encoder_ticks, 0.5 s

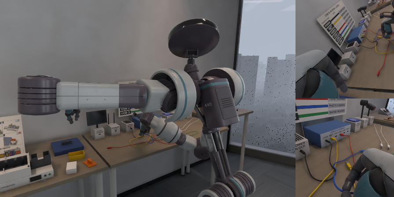R joints 41 10 -45 120 -28 -115 106, 613 -22 871, 42 16 -89, 39 -92 2, 0, tips 25 47 133, 28 65 136, 9 55 83. L joints 43 96 -24 107 127 -48 -53, 598 486 1085, 15 -10 -98, -60 78 -17, 9, tips 21 -37 153, 23 -79 155, 9 -54 93. Torso joints 481. Base. Camera -573 737 1425, 81 -55 -18, -56 -83 0
2513,2166,1533,3414,1734,743,3255,0,25,47,133,28,65,136,9,55,83,2534,3138,1769,3268,3498,1504,1442,9,21,-37,153,23,-79,155,9,-54,93,481,0,0,2048

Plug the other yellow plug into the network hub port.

2508,2122,1493,3319,1717,810,3301,0,25,52,131,29,60,133,9,55,80,2534,3138,1769,3268,3498,1505,1442,9,22,-37,153,23,-79,155,9,-54,93,481,0,0,2048
